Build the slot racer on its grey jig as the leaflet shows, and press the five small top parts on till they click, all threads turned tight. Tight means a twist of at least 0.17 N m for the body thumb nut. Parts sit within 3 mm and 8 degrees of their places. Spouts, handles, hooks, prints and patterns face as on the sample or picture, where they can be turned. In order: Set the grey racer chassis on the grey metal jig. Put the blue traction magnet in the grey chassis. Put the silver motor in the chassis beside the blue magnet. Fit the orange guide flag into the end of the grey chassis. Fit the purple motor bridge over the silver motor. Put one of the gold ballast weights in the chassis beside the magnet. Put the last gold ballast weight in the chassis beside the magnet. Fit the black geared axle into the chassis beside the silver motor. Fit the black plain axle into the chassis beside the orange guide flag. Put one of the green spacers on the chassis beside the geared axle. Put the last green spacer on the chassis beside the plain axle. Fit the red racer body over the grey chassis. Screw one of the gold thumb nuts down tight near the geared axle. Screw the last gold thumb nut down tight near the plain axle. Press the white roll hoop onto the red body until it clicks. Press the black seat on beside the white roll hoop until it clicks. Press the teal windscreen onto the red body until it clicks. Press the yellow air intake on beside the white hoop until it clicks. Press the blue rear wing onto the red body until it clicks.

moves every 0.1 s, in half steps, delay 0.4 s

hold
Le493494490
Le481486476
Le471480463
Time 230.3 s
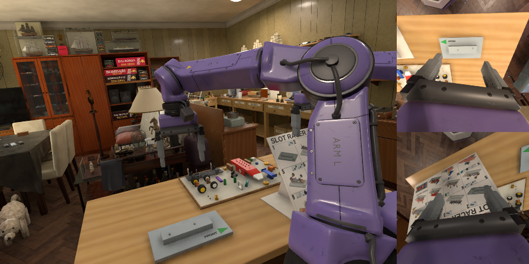C514 R589549423500600500402500483094e658511377 L486551387500600500402500483094e554501337

Le471482463
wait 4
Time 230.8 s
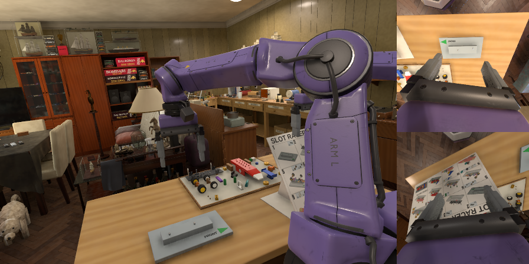C514 R589550423500600500402500483094e658511377 L486551387500600500402500482094e551499333

B499500496
B497500488
B494500477
R504498498 B491500467
L504498500 B488500457
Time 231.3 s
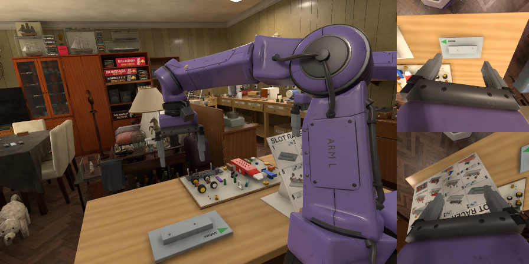C514 R589550423500600500402500483094e658511377 L486551387500600500402500483094e549497330

B486501449
R504500498 B484501441
B482501434
L503498501 B480501429
B479501424
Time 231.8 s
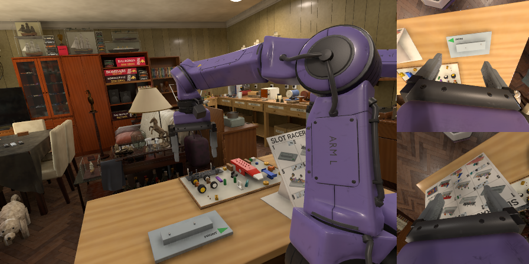C514 R604549420500600500400500494094e665511368 L497551395500600500400500494094e552497332

B479502420
B478502418
B477502418
B478502420
B478502420
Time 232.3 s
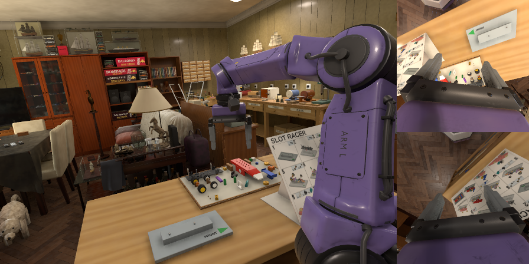C514 R635550405500600500402500519094e680511341 L525551409500600500402500519094e562497334

B479502424
B480502429
B482501435
B484501441
B486501448
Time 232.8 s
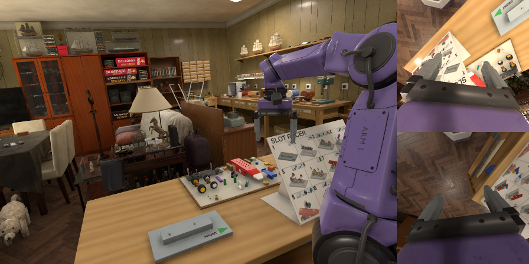C514 R665550380500600500412500548094e689511305 L562551416500600500412500548094e574497333

L498502501 B488501456
B491501466
R499500503 B494501476
R497500504 L496500502 B496501486
B500501495
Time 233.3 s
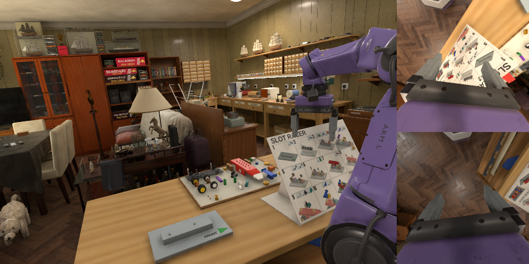C514 R681549355500600500425500566094e688511275 L589551414500600500425500566094e583497330

L496500502 B506501498
R499500503 B513501495
B520500490
B528500485
B536500482
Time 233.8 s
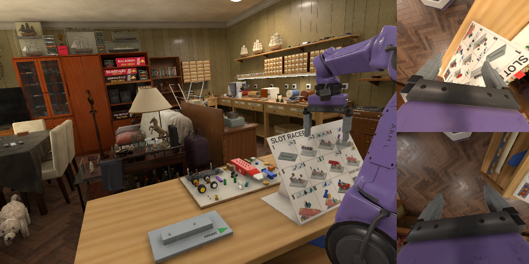C514 R684549348500600500429500571094e686511266 L595551412500600500429500570094e585497329

B542500480
L504502503 B548499477
R503502501 B554499474
B559498473
B563498472
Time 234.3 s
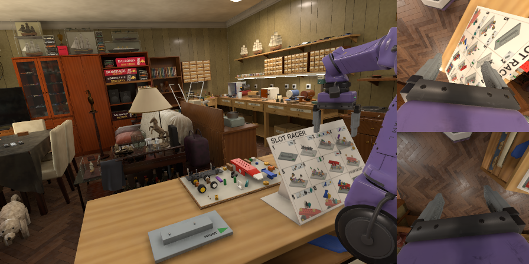C514 R697549355500600500431500573094e694511272 L610551422500600500431500573094e595497337

B567498472
R502500499 B570498472
B572497470
B573497470
B573497471
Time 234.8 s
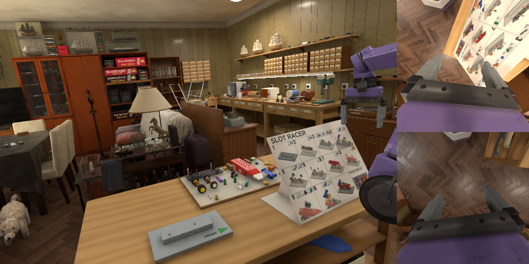C514 R727549367500600500438500579094e716511283 L646551441500600500438500579094e622497357

B573497473
B572497473
B570498475
B567498476
B564498476
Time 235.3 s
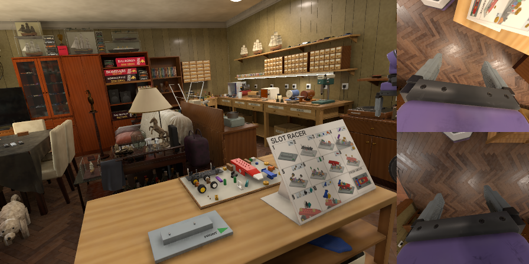C514 R765550378500600500447500585094e745511296 L693551460500600500447500585094e660497379

B559498477
B554498480
B548499483
R496498500 L495498498 B542499486
B535499488
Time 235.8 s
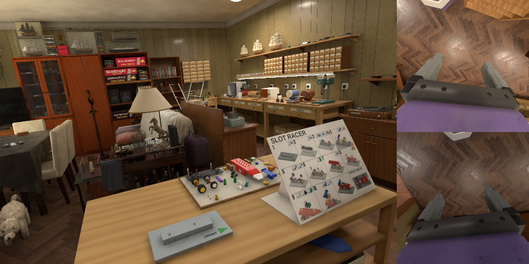C514 R802550385500600500456500590094e774511305 L738551474500600500456500590094e698497397

B528499489
B521499493
B514499496
hold
B503499502
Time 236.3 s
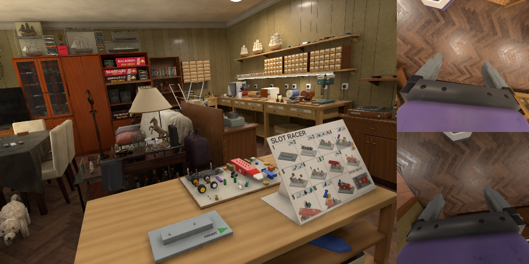C514 R826550387500600500461500592094e794511310 L768551480500600500461500592094e724497406

B505499507
B510500514
B515500523
R504502505 B520500531
L500502504 B524500539
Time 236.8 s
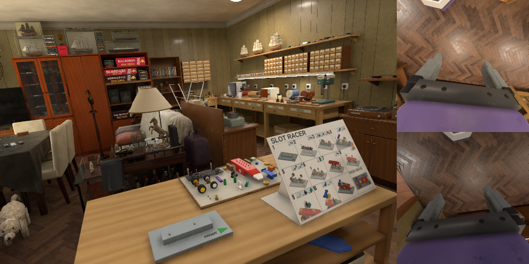C514 R830549389500600500462500592094e800511312 L772551481500600500462500592094e731497408

B528501547
B532501554
B535502559
R502502504 B539502564
B542503570
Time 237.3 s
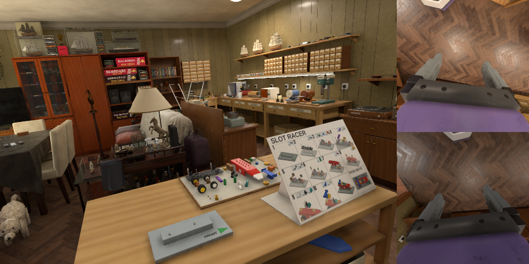C514 R835549403500600500453500588094e810511322 L769551490500600500453500588094e734497413

B545503574
B548504578
L496500502 B551504580
R499500503 B552505583
B553505584
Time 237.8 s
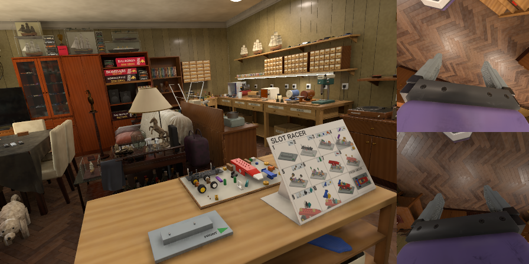C514 R838549438500600500435500576094e831511352 L754551508500600500435500576094e737497424

B555505585
B556505585
R498500501 B557506586
B557506586
B556505583
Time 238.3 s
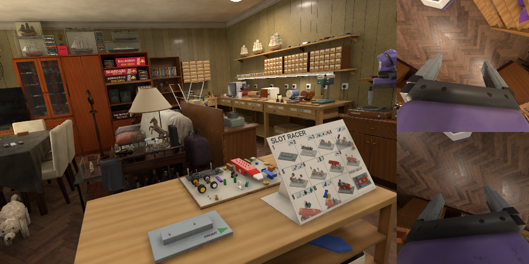C514 R830550484500600500416500554094e848511399 L729551526500600500416500554094e737497441

B555505581
B554505581
B553505580
B552505576
B550505573
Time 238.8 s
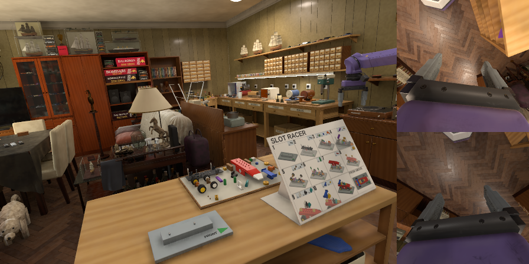C514 R806550529500600500403500524094e850511454 L697551537500600500403500524094e732497459

B547504569
B543504564
B540504560
B538503556
R501498497 L499500498 B535503548
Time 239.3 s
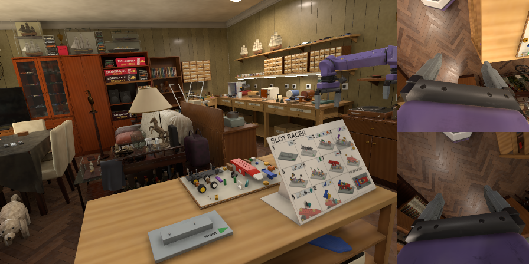C514 R773550562500600500400500494094e837511504 L666551538500600500400500494094e723497473

L501500502 B530503543
L503500501 B526502536
R503498496 B522502527
B518502521
B513501516
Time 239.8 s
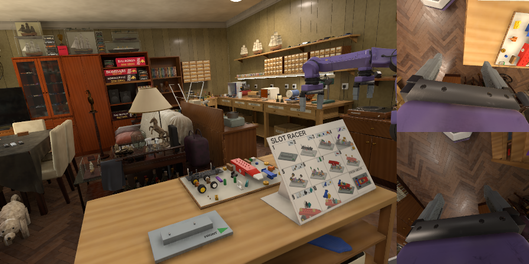C514 R742550579500600500404500472094e817511538 L643551532500600500404500472094e712497482

L503498501 B509501510
R504498498 B504501506
B503501503
B507501502
B514501501
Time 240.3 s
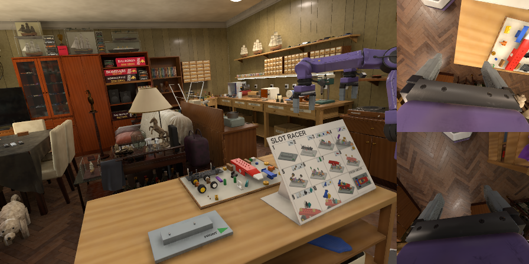C514 R727550586500600500407500463094e804511554 L634551529500600500407500463094e707497486

B522501498
B530501494
B537500491
B543500489
B549500489
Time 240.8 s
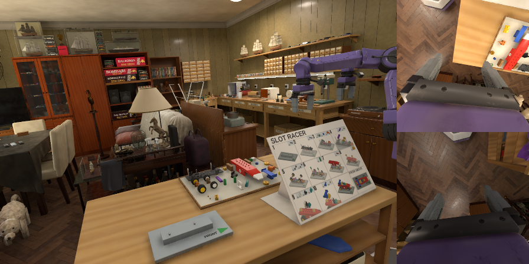C514 R724549588500600500408500461094e801511558 L631550530500600500408500461094e705497489

B555499490
B560499490
B564498492
B567498493
B569498495
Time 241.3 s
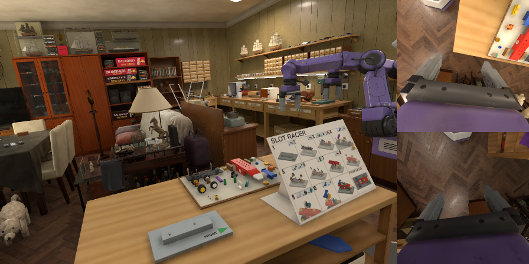C514 R714549609500600500408500461094e792511577 L622550550500600500408500461094e697497507

B572498497
B573498498
B574498499
B573498500
B572498501
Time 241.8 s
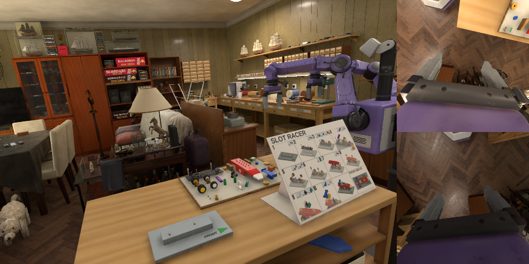C514 R702549642500600500408500462094e780511608 L609551584500600500408500462094e683497539

B570499503
B567499504
R499500498 B564499503
B560499502
B555499503
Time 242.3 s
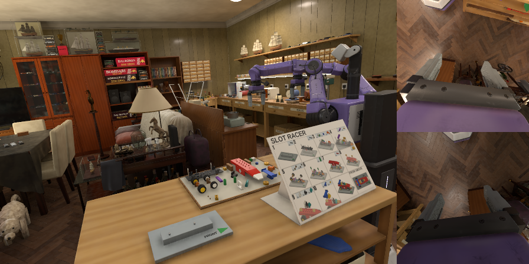C514 R688549679500600500407500463094e766511644 L595551622500600500407500463094e669497576

B549499502
B543499502
B537499502
B530499503
B523499503
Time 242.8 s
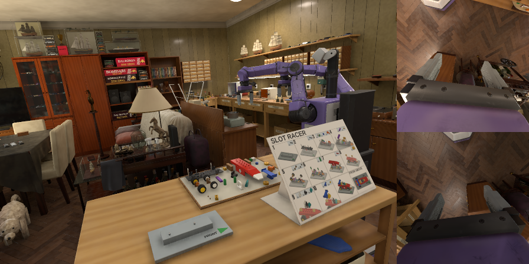C514 R676550709500600500407500462094e753511675 L582551652500600500407500462094e656497607

B515499503
B508499502
B503499503
B504499506
B508500511
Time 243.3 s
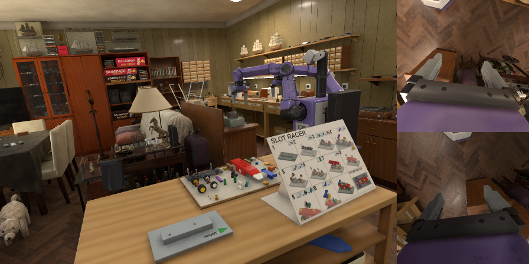C514 R669550724500600500407500462094e746511692 L576551667500600500407500462094e649497624

B513500520
B518500529
L496502502 B523500537
R497500499 B527501545
R497500499 B530501553
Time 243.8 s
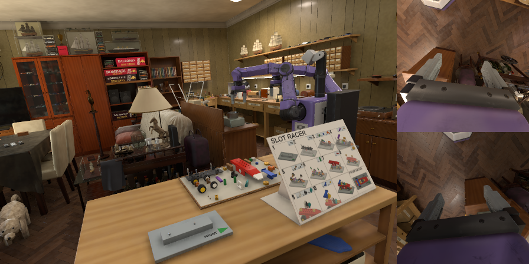C514 R665549725500600500408500460094e743511696 L574550665500600500408500460094e648497626

L497502499 B533502559
L497502499 B537502564
B541503569
L497500499 B544503573
B546504577
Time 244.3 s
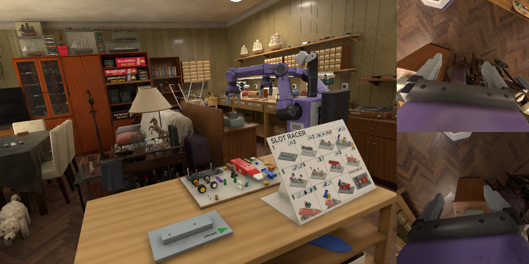C514 R644549730500600500415500448094e726511711 L561551659500600500415500448094e641497629

R497500499 B549504580
B551505582
L499502498 B553505584
L499502498 B554505585
B555506586
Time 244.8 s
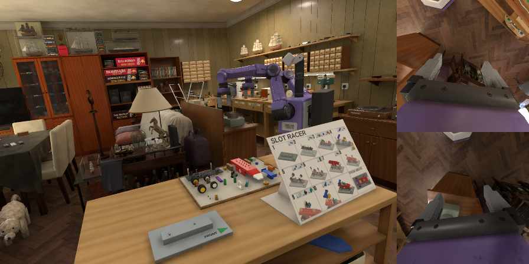C514 R604549730500600500431500428094e691511731 L542551640500600500431500428094e627497631

B555506587
R500500496 B555506585
B555506582
B555505582
B555505580
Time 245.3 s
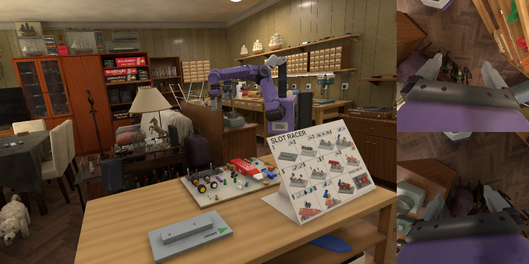C514 R557550716500600500457500410094e640511744 L527551611500600500457500410094e610497629

B553505580
B551505579
B549505574
B547504570
R503498501 B544504566
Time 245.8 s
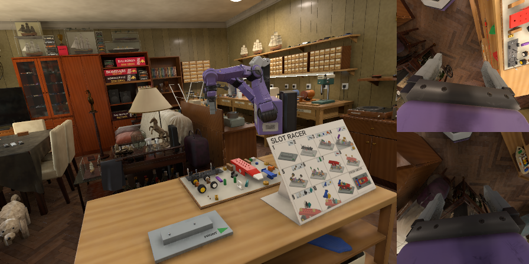C514 R516550688500600500487500401094e586511740 L520551579500600500487500401094e593497622

B541504562
B538503557
L502500499 B535503550
B531503544
B528502538
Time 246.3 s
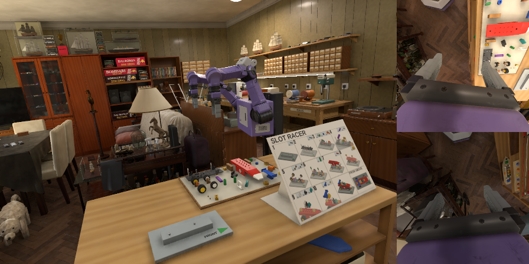C514 R489550654500600500515500401094e540511723 L523551550500600500515500401094e581497612

R501498502 L501498502 B523502529
B519502523
B515501518
R502500504 L502498504 B511501513
R502500504 B506501507
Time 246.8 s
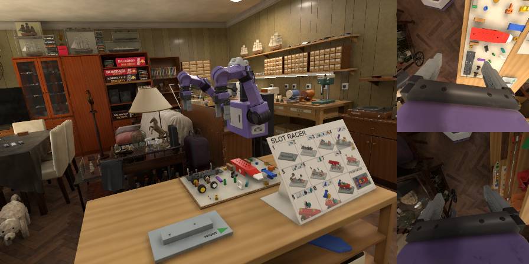C514 R476550626500600500533500406094e512511703 L529551531500600500533500406094e575497603

hold
hold
L501498502
hold
hold
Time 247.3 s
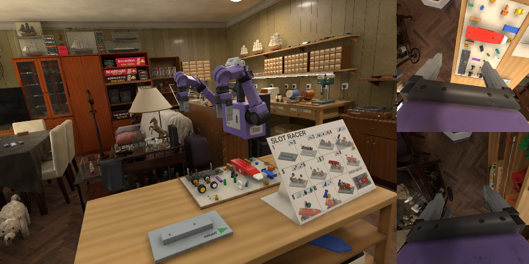C514 R472550618500600500538500408094e503511695 L530551525500600500538500408094e572497599

hold
hold
hold
hold
hold
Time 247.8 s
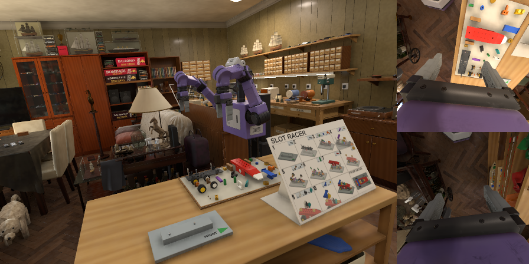C514 R473550618500600500538500408094e503511695 L530551526500600500538500408094e572497599

B500500500
B502500500
B506500500
B511500500
B516500498
B521500496
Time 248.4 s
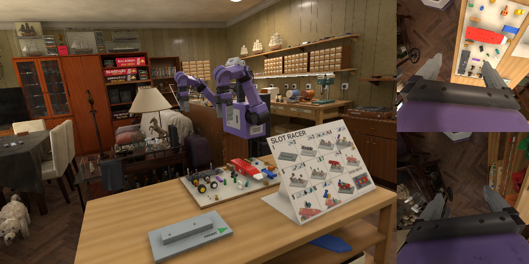C514 R473550618500600500539500408094e503511695 L531551526500600500539500408094e572497599

B527500495
B532499495
B537499494
B541499495
B545499496
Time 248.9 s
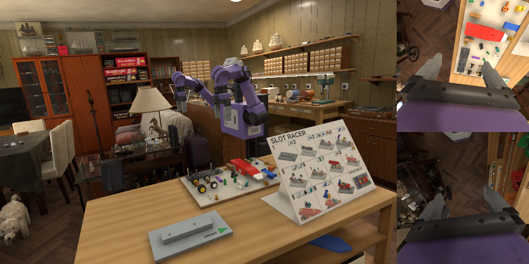C514 R468549614500600500540500408094e496511691 L527551522500600500540500408094e567497596

B549499497
B554499498
B558499499
B561499500
B564499501
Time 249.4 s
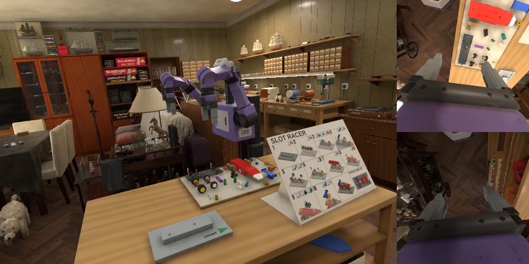C514 R449549606500600500540500408094e478511683 L508551514500600500540500408094e548497588

B567499502
B569499503
B571499505
B573499505
B574499506
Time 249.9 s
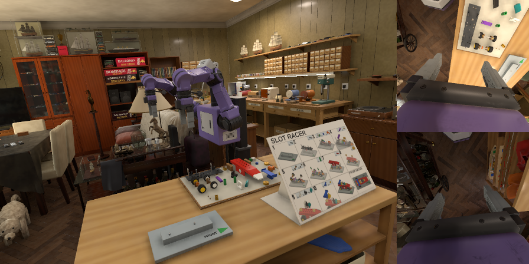C514 R421549593500600500540500408094e449511670 L480551502500600500540500408094e520497575

B575499506
B576500506
B577500506
B577500504
B576500503
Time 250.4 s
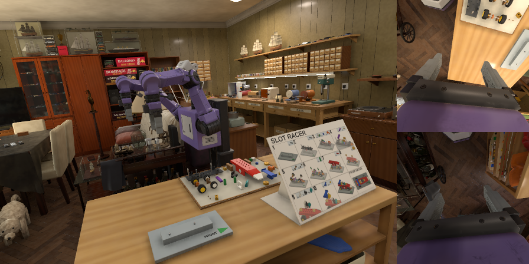C514 R386549577500600500541500409094e414511654 L446551486500600500541500409094e486497560

B575500504
B574500504
B572500504
B570500504
B568500504
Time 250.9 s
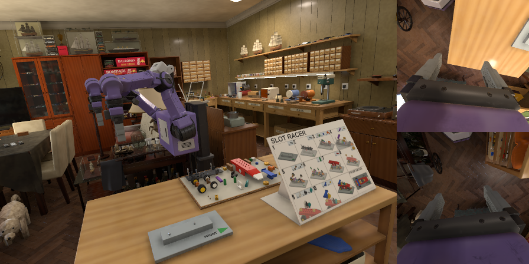C514 R349550558500600500542500409094e376511636 L411551468500600500542500409094e449497543

B566500503
B563500503
B559500503
B555500503
B552500502
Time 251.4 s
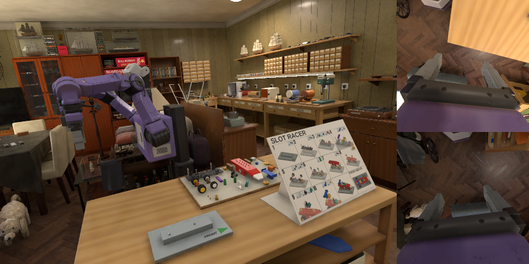C514 R316550540500600500543500410094e342511619 L378551451500600500543500410094e416497526

B548500502
B544500502
B539500502
B534500502
B529500501
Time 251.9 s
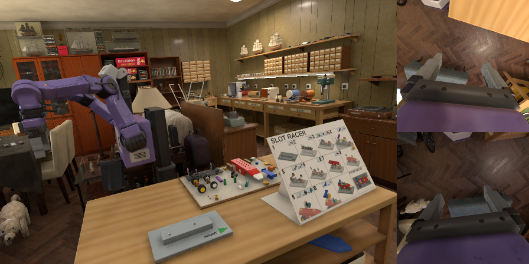C514 R288550526500600500544500410094e313511604 L351551437500600500544500410094e388497512

B524500501
B519500501
B514500501
B509500500
hold
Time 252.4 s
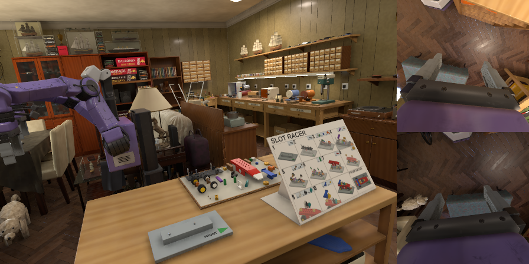C514 R270550516500600500545500411094e295511595 L334551427500600500545500411094e371497503

B501500500
B500500504
B500500508
B500500513
B500500517
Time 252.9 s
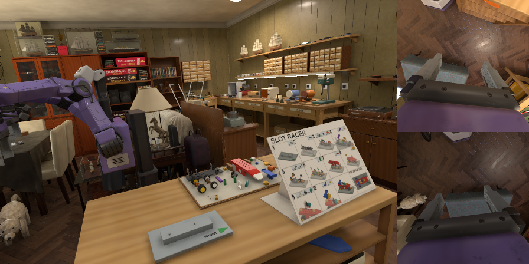C514 R264550512500600500545500411094e289511591 L329551424500600500545500411094e365497500

B500500521
B500500525
B500500529
L502500499 B500500532
R501500497 B500500535
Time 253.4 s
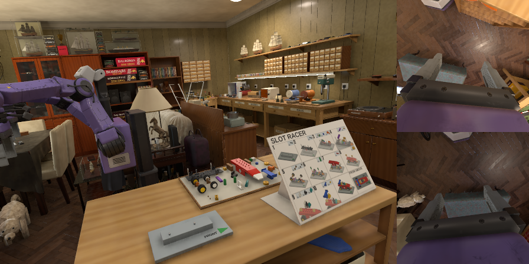C514 R266550509500600500548500412094e288511588 L334551423500600500548500412094e367497500

B500500539
B500500543
B500500547
B500500550
B500500553
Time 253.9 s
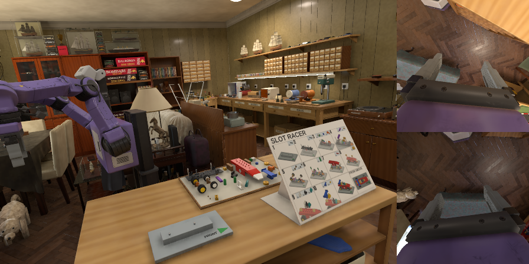C514 R273549497500600500557500418094e286511578 L350551419500600500557500418094e374497499

B500500555
L503500501 B500500559
B500500562
B500500565
B500500567
